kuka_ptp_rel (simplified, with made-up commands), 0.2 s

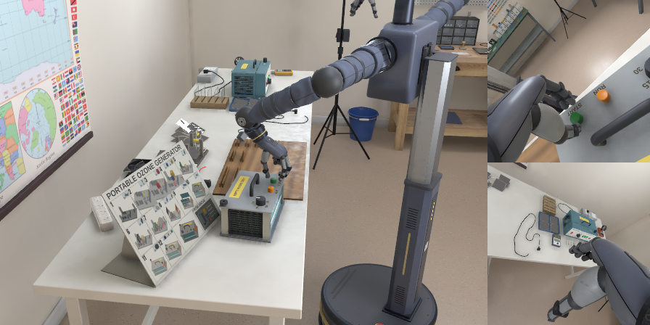R joints 41 122 -11 118 117 -71 19, 362 -411 545, 0 0 -100, 100 0 0, 96, tips 15 -12 123, 21 106 124, 4 106 125, -13 107 122, -28 104 102. L joints 64 91 -94 88 -80 97 10, 244 575 145, 0 -2 -100, 96 27 -1, 31, tips 15 -23 125, 24 -69 125, 6 -70 125, -10 -40 64, -22 -39 57. Torso joints 920. Base. Camera -538 1904 909, 51 -75 -42, -83 -56 0

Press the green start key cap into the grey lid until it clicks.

R: PTP_REL {A1 -0.34, A2 -0.01, A3 0.26, A4 -0.04, A5 -0.03, A6 0.06, A7 0.10}
L: PTP_REL {A1 -0.40, A2 1.49, A3 -0.08, A4 2.34, A5 -0.46, A6 -0.77, A7 1.01}
L: GRIP(31.7)
L: SET_ring({ring_x 0.0, ring_y -0.2, ring_z 1.0})
L: SET_little({little_x -0.3, little_y 0.1, little_z 1.6})
